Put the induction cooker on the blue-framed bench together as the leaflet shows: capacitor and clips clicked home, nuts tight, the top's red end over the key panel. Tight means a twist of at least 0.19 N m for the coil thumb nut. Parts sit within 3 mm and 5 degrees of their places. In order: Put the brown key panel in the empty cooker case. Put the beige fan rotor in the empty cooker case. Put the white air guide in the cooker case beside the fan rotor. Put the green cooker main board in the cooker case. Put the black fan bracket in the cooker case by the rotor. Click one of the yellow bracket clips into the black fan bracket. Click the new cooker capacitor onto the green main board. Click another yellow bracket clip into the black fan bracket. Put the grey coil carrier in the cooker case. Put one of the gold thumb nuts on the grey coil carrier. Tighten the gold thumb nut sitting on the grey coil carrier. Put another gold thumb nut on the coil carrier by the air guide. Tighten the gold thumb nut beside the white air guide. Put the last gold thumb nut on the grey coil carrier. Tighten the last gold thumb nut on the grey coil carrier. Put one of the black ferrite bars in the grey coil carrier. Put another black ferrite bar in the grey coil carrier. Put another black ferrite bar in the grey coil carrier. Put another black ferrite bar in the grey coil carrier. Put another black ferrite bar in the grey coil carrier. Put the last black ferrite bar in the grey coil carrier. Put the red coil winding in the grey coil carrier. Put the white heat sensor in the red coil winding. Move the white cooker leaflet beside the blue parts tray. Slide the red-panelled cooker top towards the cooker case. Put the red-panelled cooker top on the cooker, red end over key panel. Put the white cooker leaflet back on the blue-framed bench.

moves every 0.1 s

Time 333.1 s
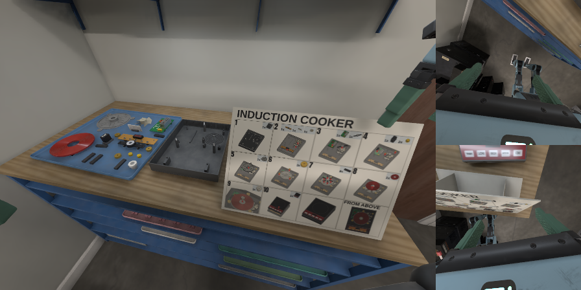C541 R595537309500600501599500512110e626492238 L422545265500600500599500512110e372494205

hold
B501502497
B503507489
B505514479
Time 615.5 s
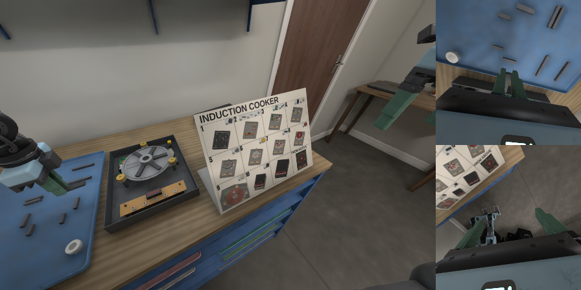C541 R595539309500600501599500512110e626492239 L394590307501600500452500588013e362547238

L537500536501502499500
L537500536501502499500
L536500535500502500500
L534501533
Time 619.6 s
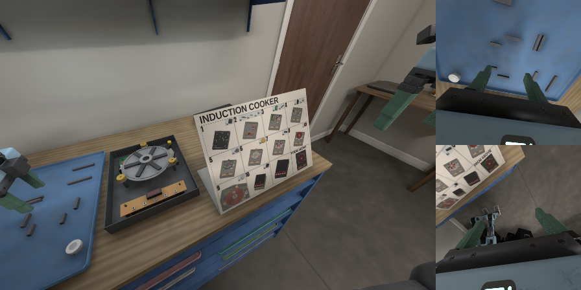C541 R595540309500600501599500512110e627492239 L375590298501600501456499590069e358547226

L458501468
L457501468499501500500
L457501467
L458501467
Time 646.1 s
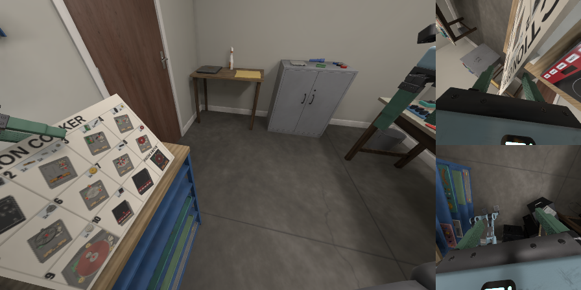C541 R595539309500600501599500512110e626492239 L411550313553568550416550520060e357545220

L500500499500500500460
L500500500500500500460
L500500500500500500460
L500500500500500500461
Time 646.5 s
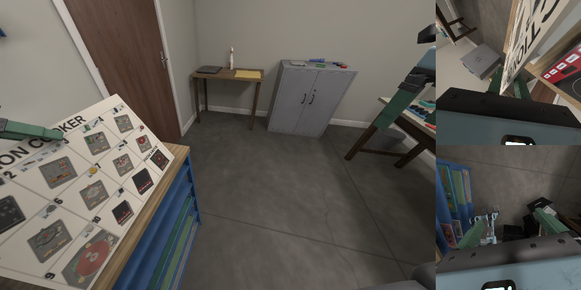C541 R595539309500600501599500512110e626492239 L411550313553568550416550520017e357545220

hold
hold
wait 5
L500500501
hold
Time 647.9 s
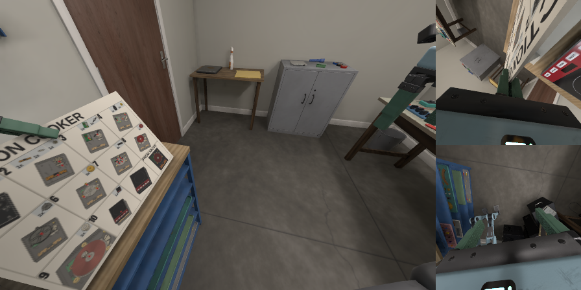C541 R595539309500600501599500512110e627492239 L411546313552569550415549521003e357545222

L501463501
L500458500
L500458500
L501463500e504486513
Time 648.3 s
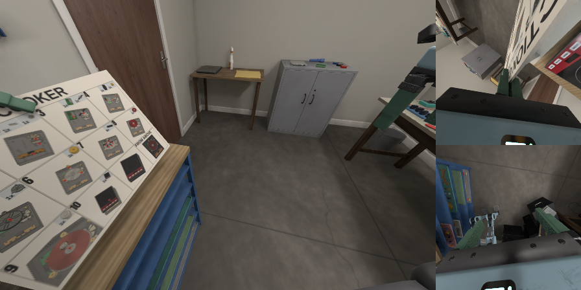C541 R595539309500600501599500512110e626492239 L411530313552569549415549521003e360541231

L501471500e504488510
L500483500
L500494500
hold
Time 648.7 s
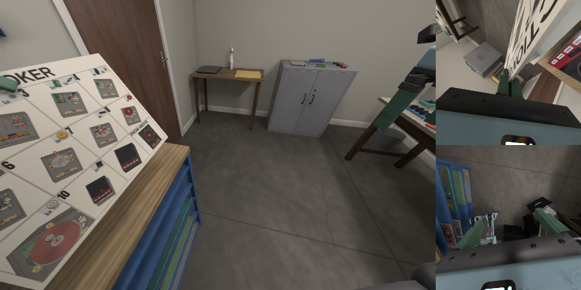C541 R595539309500600501599500512110e626492239 L411522313552569550415549521003e361537234

hold
hold
L500499500500500499500 B500500506
B499501518
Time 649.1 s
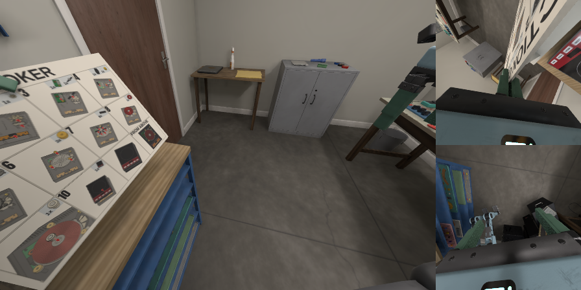C541 R595539309500600501599500512110e627492238 L411522313553569550416550521003e361537235

B498502532
B498502544
B497503554
B496503563
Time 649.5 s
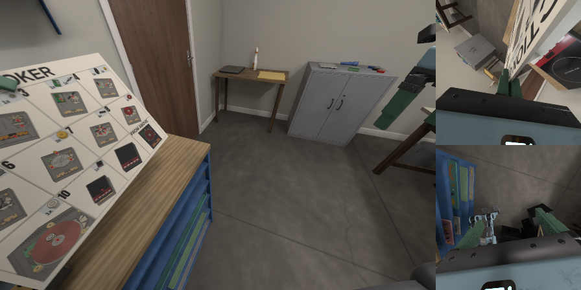C541 R595539309500600501599500512110e628492236 L411522313553569550416550521003e362537237

B496503570
B496503575
B496504576
B496504575
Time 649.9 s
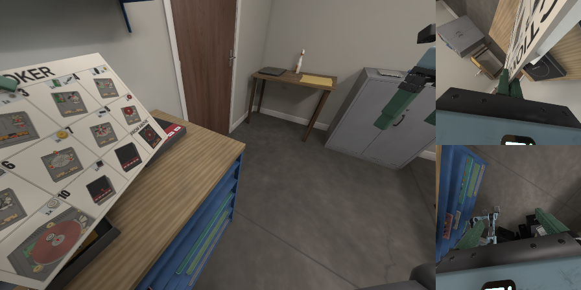C541 R595539309500600501599500512110e628492235 L411522313553569550416550521003e362537238

B496503572
B496503567
B497503560
B498502551
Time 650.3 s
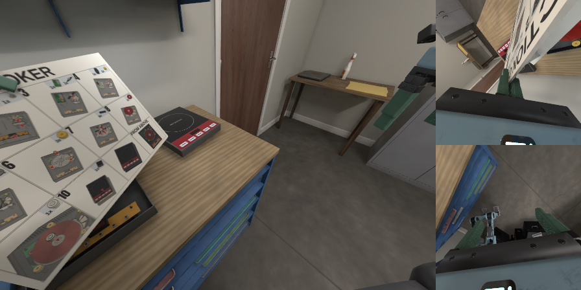C541 R595539309500600501599500512110e627492237 L411522313553569550416550521003e362537237

B498502539
B498502526
B499501514
B500500508
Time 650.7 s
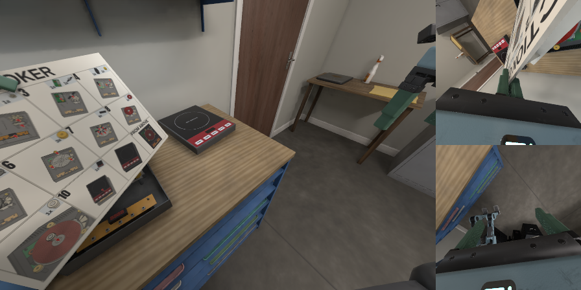C541 R595539309500600501599500512110e627492239 L411522313553569550416550521003e361537234

B500500512
B500502524
B500503538
B499504550
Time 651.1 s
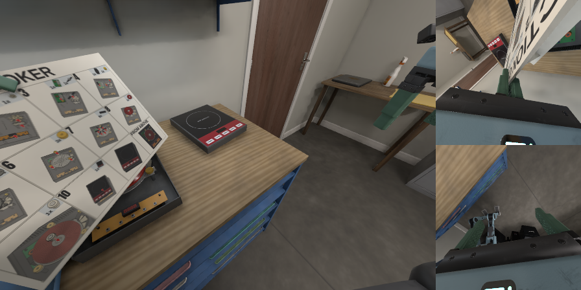C541 R595539309500600501599500512110e627492236 L411522313553569550416550521003e362537237

B499504560
B499504567
B499505572
B499505575
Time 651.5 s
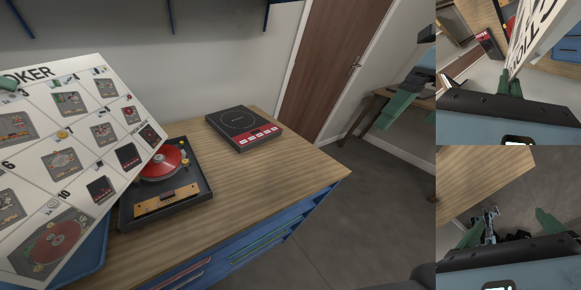C541 R595539309500600501599500512110e628492235 L411522313553569550416550521003e362537238

B499505577
B499505575
B499505571
B499505566
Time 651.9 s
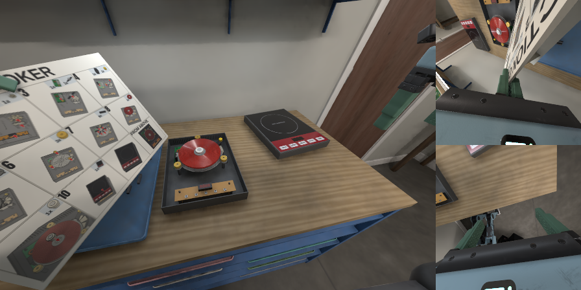C541 R595539309500600501599500512110e628492236 L411522313553569550416550521003e362537238

B499504558
B499503548
B499502537
B500502525
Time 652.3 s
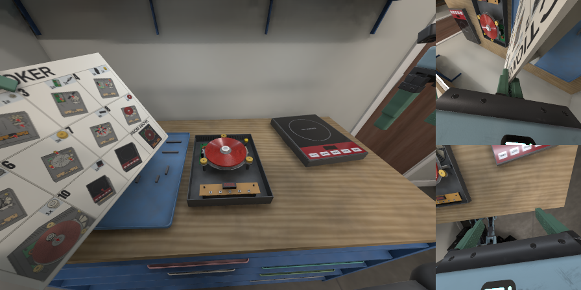C541 R595539309500600501599500512110e627492238 L411522313553569550416550521003e361537235

B500501512
hold
hold
hold
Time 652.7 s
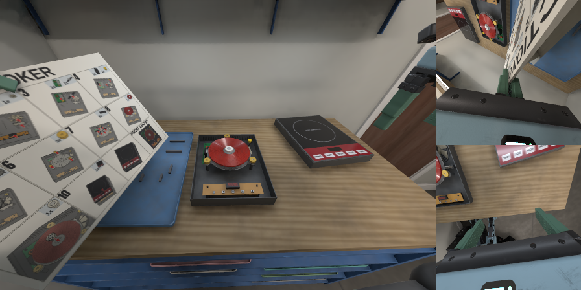C541 R595539309500600501599500512110e626492239 L411522313553569550416550521003e361537234

hold
hold
L496511504
L493522507
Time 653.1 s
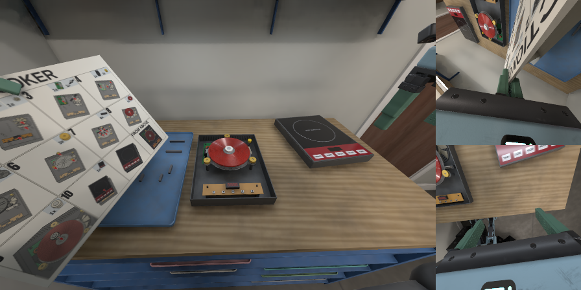C541 R595539309500600501599500512110e626492239 L410525314553568550416550521003e360538233

L490529509
L490529509
L493528507
L496525504
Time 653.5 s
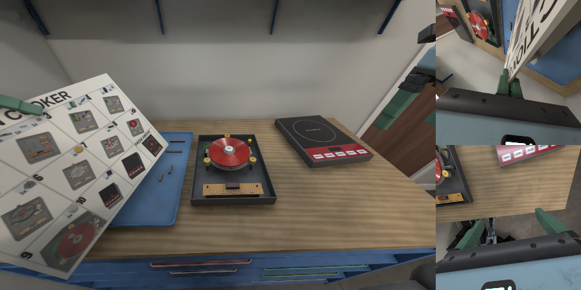C541 R595539309500600501599500512110e627492239 L407537318553568550416550521003e359543229

L498522501
L499519500
L500511500
hold
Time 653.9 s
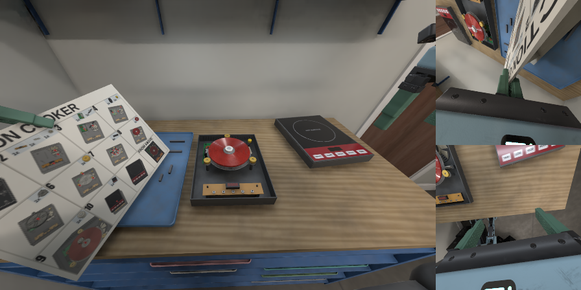C541 R595539309500600501599500512110e627492239 L407544318553568550416550521003e358545227

L500499499
hold
L500499500500500499500
L500502500
L500504500
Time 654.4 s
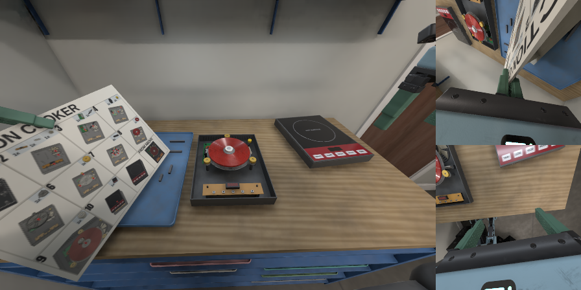C541 R595539309500600501599500512110e627492239 L407545318553568550416550521003e358545226

L500505499
L500505499
L500498500
hold
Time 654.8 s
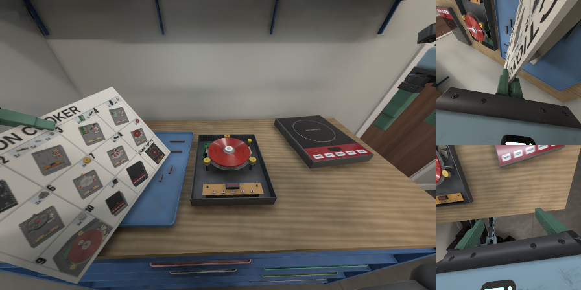C541 R595539309500600501599500512110e626492239 L407545318553568550416550520003e358545226

hold
hold
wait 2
L500500500500500500540
L500500500500500500540
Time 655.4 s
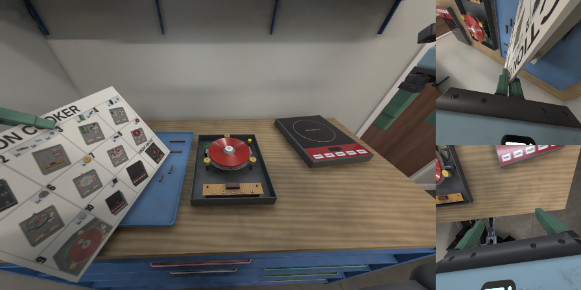C541 R595539309500600501599500512110e626492239 L407545318553568550416550521012e358545226

L501500500500500500540
L500500500500500500540
L500500500
hold
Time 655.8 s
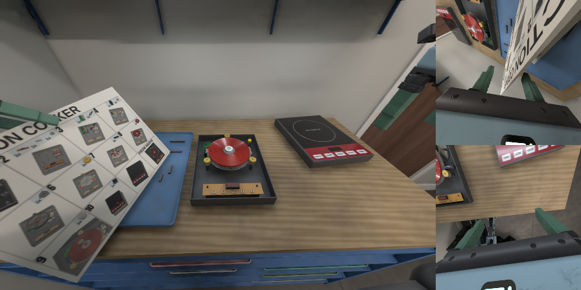C541 R595539309500600501599500512110e626492239 L407545318553568550416550521059e358545226

hold
hold
L496495496
L489486490
L483476484
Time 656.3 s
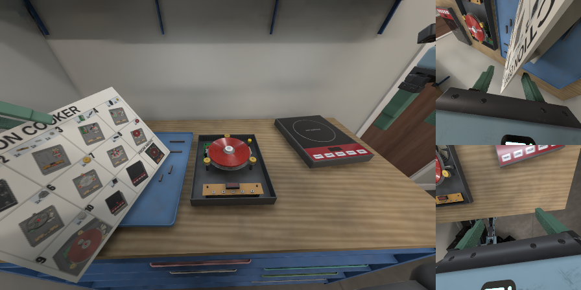C541 R595539309500600501599500512110e626492239 L405542316553568550416550521059e358544225

L481470481
L483470482
L486475486
L491483492
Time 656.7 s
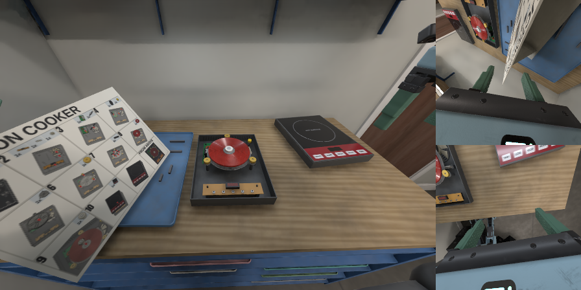C541 R595539309500600501599500512110e626492239 L397530309553568550416550521059e357542223

L496492497
hold
hold
hold
B500498500
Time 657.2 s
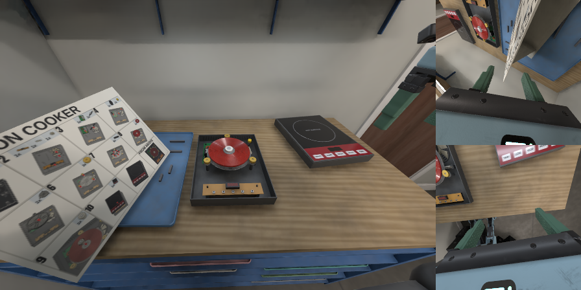C541 R595539309500600501599500512110e626492239 L396528308553568550416550521059e357541223

B499494501
B498489502
B498485502
B498481502
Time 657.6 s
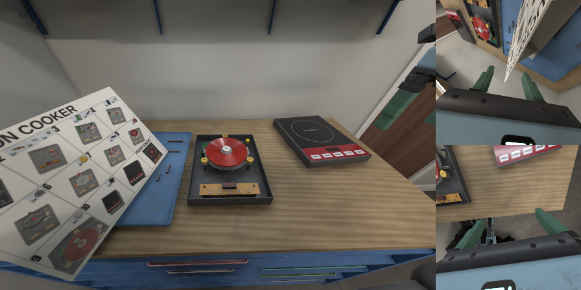C541 R595539309500600501599500512110e627492239 L396528308553568550416550521059e358541223

B497477503
B497474504
B496471504
B496468504
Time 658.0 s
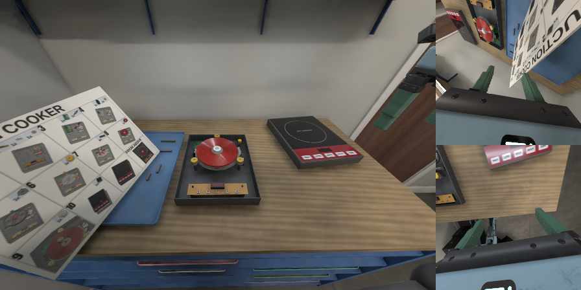C541 R595539309500600501599500512110e627492239 L396528308553568550416550521059e358541223

B496466505
L501500500 B496464505
B495463505
B495462505
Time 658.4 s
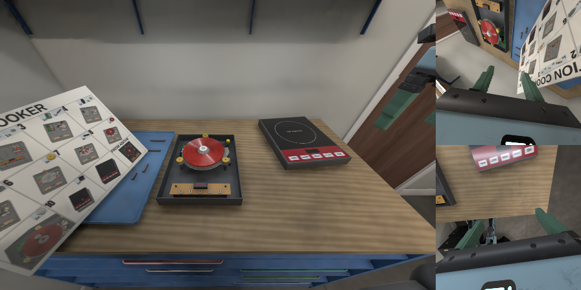C541 R595539309500600501599500512110e627492239 L396528308553568550416550521059e357541223

B495462505
B495462505
B496463505
B496465505
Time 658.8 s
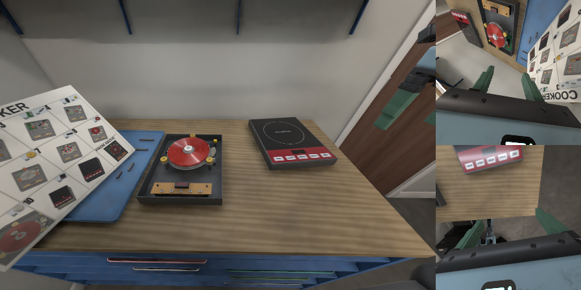C541 R595539309500600501599500512110e626492239 L396528308553568550416550521059e357541223

B496467505
B496469504
B496471504
B496474503
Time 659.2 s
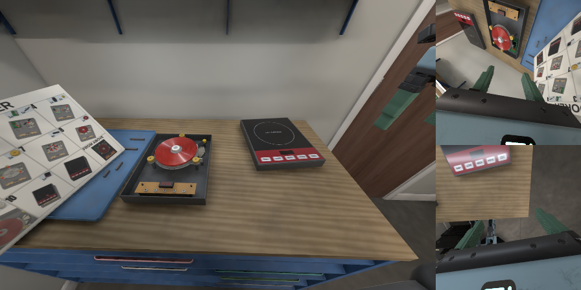C541 R595539309500600501599500512110e626492239 L396528308553568550416550521059e357541223

B497477503
B498481502
B498486502
B499490502
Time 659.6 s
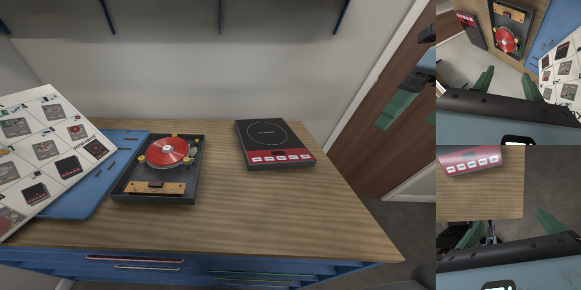C541 R595539309500600501599500512110e626492239 L396528308553569550416550521059e357541223

B499494501
hold
hold
hold
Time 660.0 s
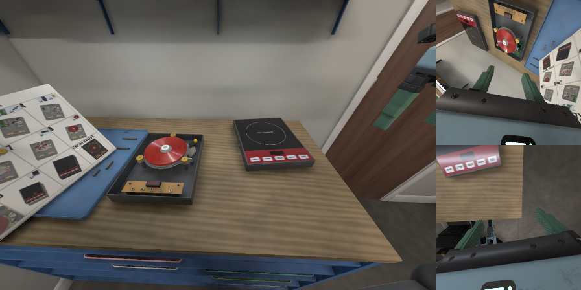C541 R595539309500600501599500512110e626492239 L396528308553568550416550521059e357541223

hold
hold
R494510509500500500470
R486521519
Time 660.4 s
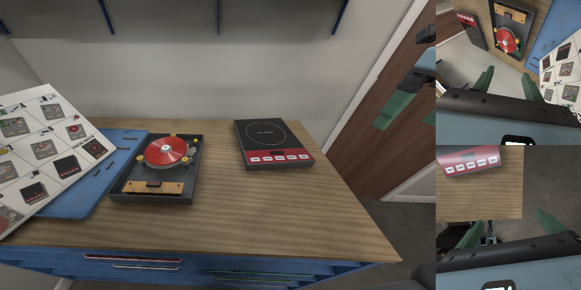C541 R594541311500600501599500512108e626492240 L396528308553568550416550521059e357541223

R480529527500501500500
R477532530500501500500
R477535531500501500500
R476535532500501500500e484509539
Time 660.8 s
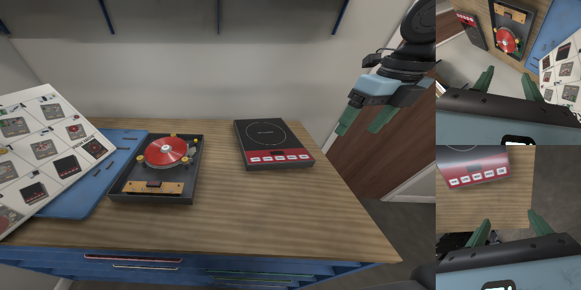C541 R585554323500600500599500511080e619491254 L396528308553569550416550521059e357541223

R476535532e488518540
R477535532501501500500e488521539
R477535532e486524538
R476535532500501501500e484526537
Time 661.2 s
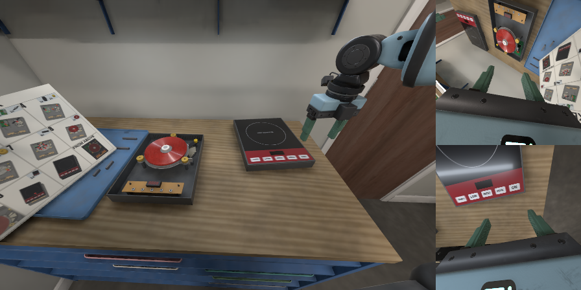C541 R575569337501600500600499510080e613499271 L396528308553569550416550521059e357541223

R476535532500501501500e484532537
R476534532501501500500e484536535
R477534531501501500500e483538532
R479532530501502500500e480535528
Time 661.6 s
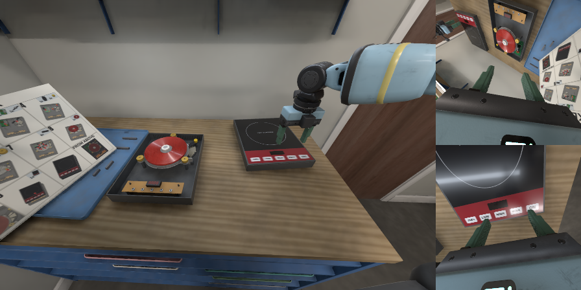C541 R565584350500600499600500508080e605514287 L396528308553569550416550521059e357541223

R482527525e481530522
R486521519e484523516
R493511511
hold
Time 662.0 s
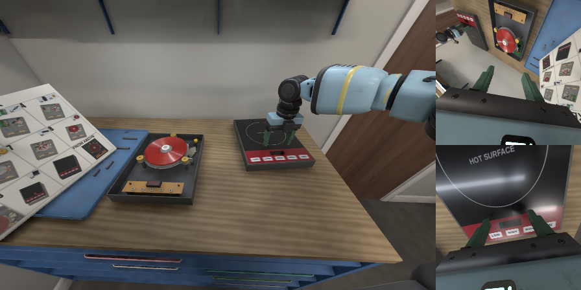C541 R559593359500600500600500507080e598524294 L396528308553568550416550521059e357541223

hold
hold
R499506504
R498513508500499500500
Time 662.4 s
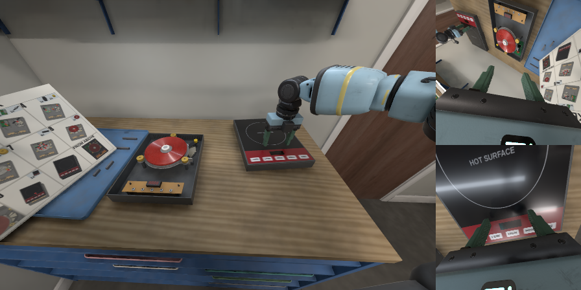C541 R559594359500600500600500507080e598524295 L396528308553568550416550521059e357541223

R498516506
R499513502
R499509498
R497508495
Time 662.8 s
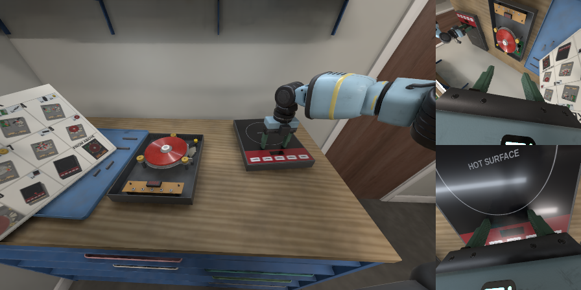C541 R558598361500600501600500508080e596527296 L396528308553568550416550521059e357541223

R492509489
R487509484
R483509478
R478509473e506501497
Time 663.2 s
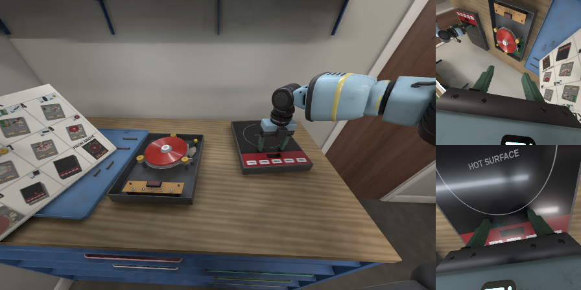C541 R553598356500600501600500507080e597525295 L396529308553568550416550521059e357541223

R477509471e507506498
R477509471
R477509471
R476509471
